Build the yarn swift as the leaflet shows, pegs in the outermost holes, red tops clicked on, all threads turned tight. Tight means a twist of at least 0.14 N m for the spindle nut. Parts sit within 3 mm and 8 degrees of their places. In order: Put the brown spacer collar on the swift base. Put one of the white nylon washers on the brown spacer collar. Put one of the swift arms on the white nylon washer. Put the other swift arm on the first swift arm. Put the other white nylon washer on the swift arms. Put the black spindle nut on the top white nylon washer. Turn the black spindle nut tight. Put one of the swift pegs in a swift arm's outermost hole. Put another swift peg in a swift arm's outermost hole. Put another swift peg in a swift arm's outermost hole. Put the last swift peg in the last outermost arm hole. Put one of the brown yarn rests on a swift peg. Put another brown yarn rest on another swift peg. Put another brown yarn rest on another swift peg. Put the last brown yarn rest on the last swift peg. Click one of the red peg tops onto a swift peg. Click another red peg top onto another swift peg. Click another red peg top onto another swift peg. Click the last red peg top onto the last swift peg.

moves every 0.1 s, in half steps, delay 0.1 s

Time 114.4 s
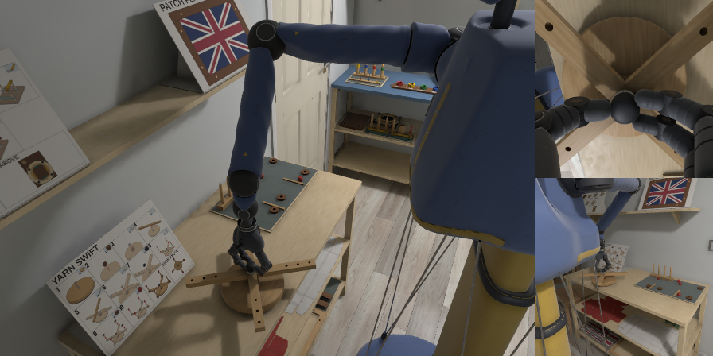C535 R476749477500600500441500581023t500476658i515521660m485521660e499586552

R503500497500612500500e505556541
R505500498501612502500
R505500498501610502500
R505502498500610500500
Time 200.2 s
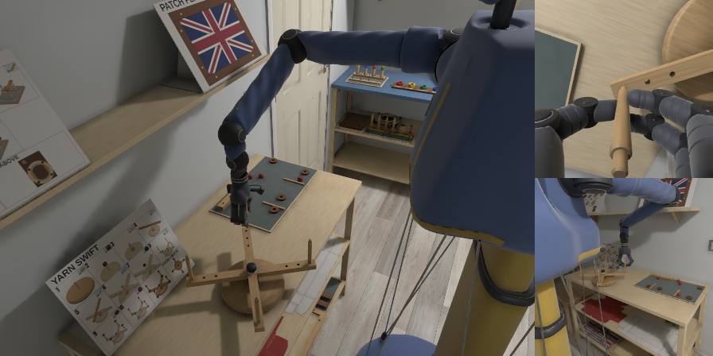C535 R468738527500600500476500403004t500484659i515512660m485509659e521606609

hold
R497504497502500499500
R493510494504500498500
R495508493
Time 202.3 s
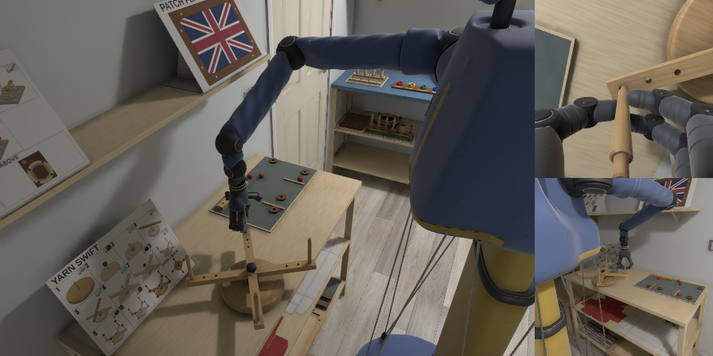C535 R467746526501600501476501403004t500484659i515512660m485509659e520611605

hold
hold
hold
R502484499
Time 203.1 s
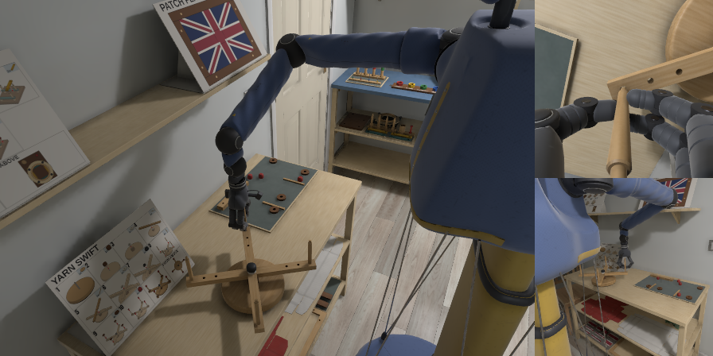C535 R466741526501600501476501403004t500484659i515512660m485509659e520607606

hold
hold
hold
hold
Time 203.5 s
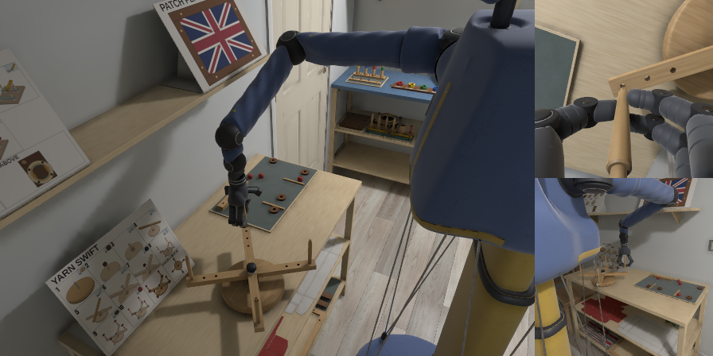C535 R466739527501600501476501403004t500484659i515512660m485509659e520606606

hold
hold
hold
hold
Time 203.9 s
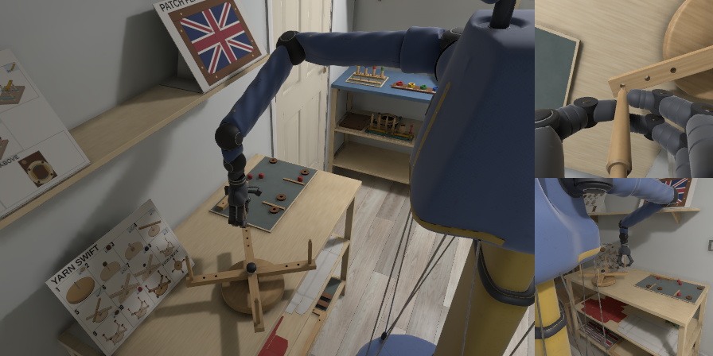C535 R466739527501600501476501403004t500484659i515512660m485509659e520606606

R501506497502500504500
R504514498503500507500
R505516498
R505512498502500504500
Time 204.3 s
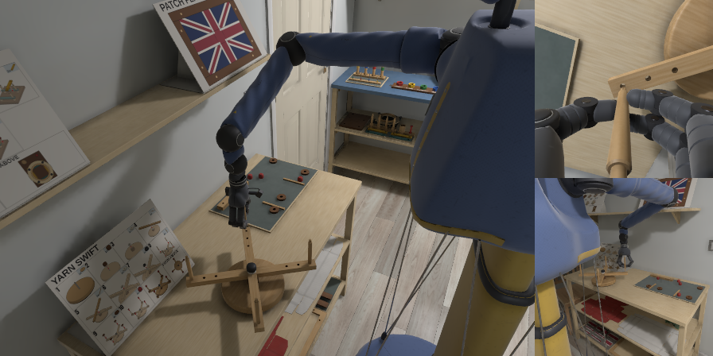C535 R467742527498600502476502403004t500484659i515512660m485509659e520608606

R501508497
R501506497
hold
hold
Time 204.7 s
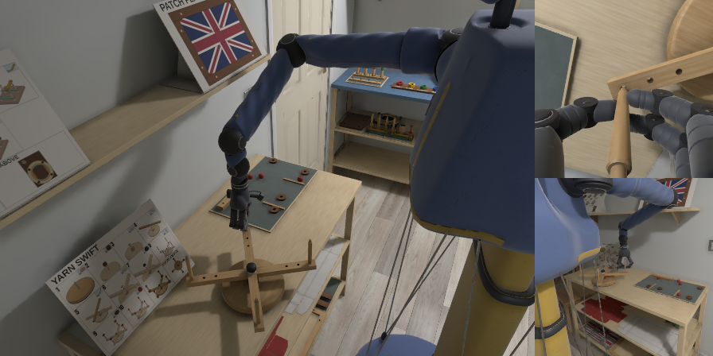C535 R467744527497600503476502403004t500484659i515512660m485509659e520609606

R501498497
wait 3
R501500497
R499504498
R499508498
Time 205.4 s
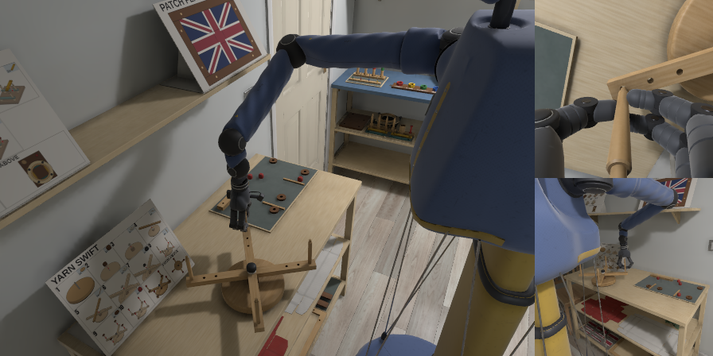C535 R466745527497600503476502403004t500484659i515512660m485509659e520610606

R499508498
R499510498
R502512499
R504514498
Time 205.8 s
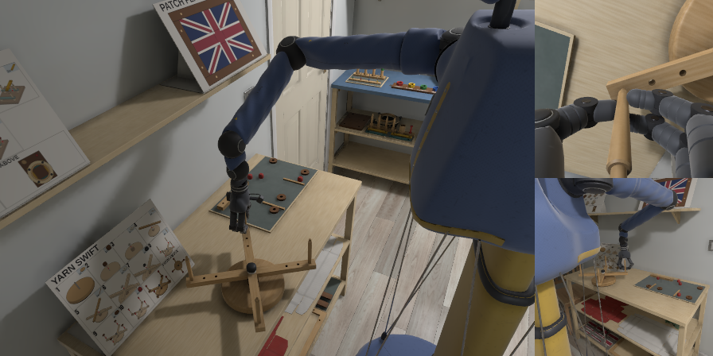C535 R466747527497600503476502403004t500484659i515512660m485509659e520612605

R502512499
R501508497
R503506497
Re499502498
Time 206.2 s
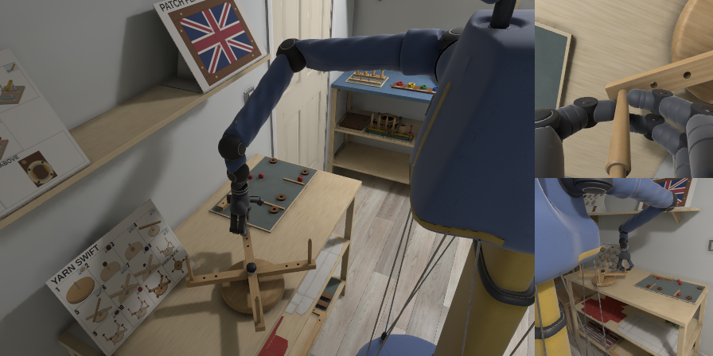C535 R466750527497600503476502403004t500484659i515512660m485509659e520613605

hold
hold
hold
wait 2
R501484497
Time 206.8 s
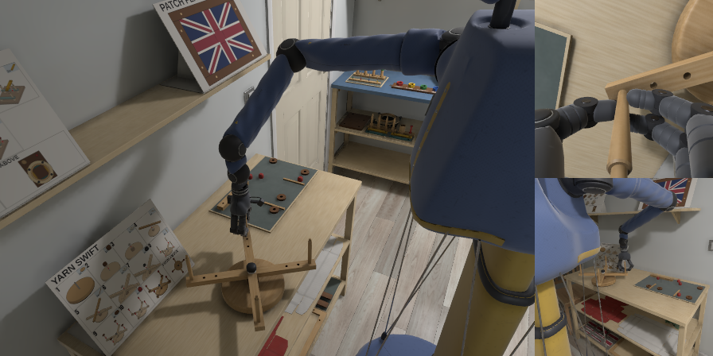C535 R466750527497600503476502403004t500484659i515512660m485509659e520613605

R501470497
R499460498
R501460497
R501472497
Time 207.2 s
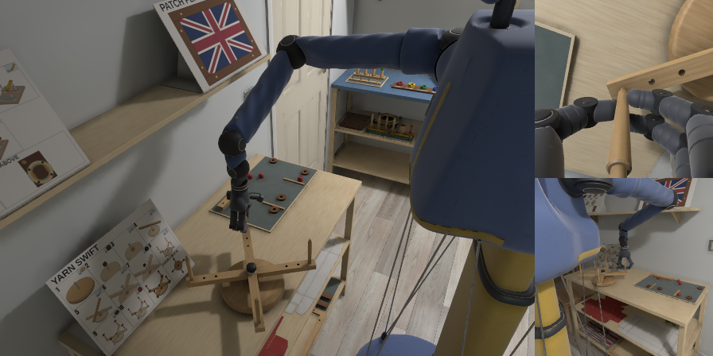C535 R466742527497600503476502403004t500484659i515512660m485509659e520609606

hold
hold
hold
hold
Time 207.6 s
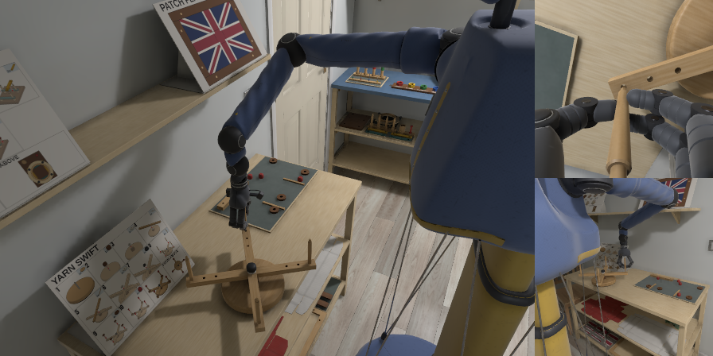C535 R466742527497600503476502403004t500484659i515512660m485509659e520608606

R503504497499500498500
R503510497
Re498504496
hold
hold
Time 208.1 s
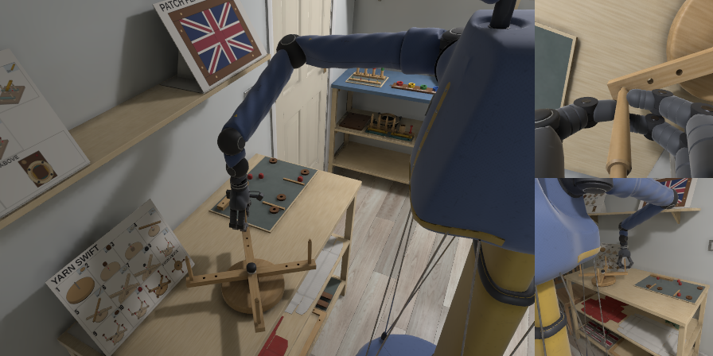C535 R466744527498600502476502403004t500484659i515512660m485509659e520609606

hold
R501502497
R499506498
R497508499
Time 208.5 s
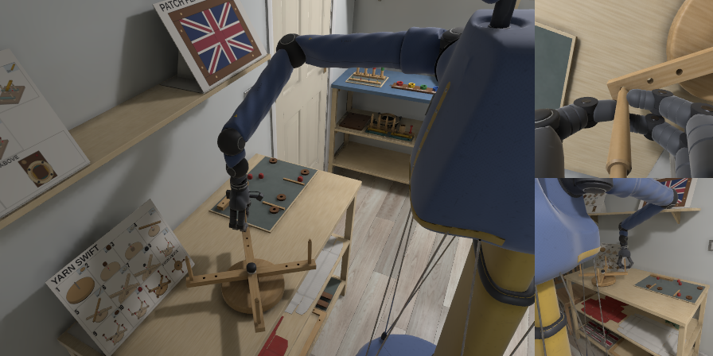C535 R466744527498600502476502403004t500484659i515512660m485509659e520609606

R497508499
R501510497
R504512498
R504512498
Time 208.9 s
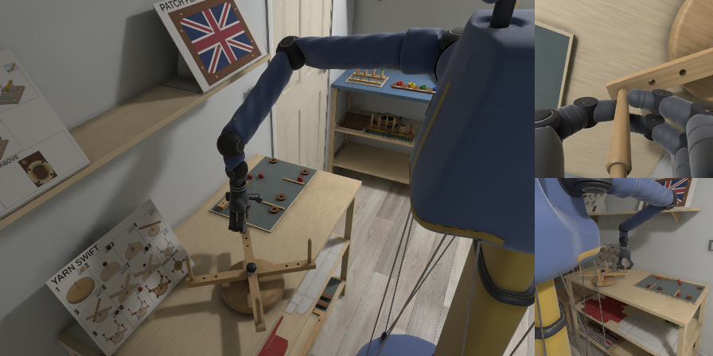C535 R466748527498600502476502403004t500484659i515512660m485509659e520611605

R502512499
R501510497
R501506497
hold
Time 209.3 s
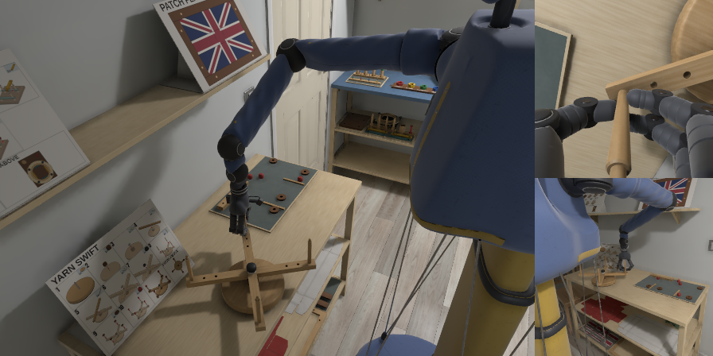C535 R466750527498600502476502403004t500484659i515512660m485509659e520613605

hold
hold
R501484497
R501470497
R501460497
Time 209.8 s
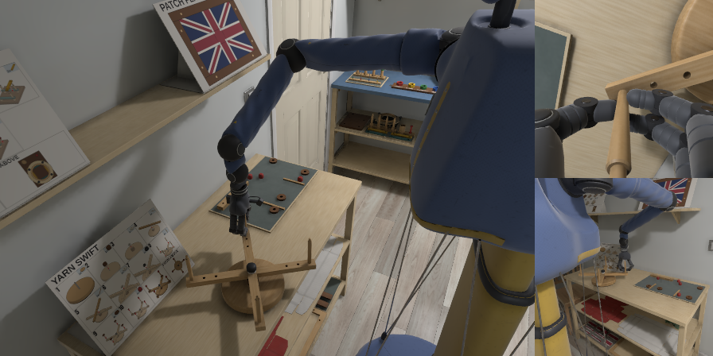C535 R466748527498600502476502403004t500484659i515512660m485509659e520611605

R503460497e501478506
R501472497e499482503
hold
hold
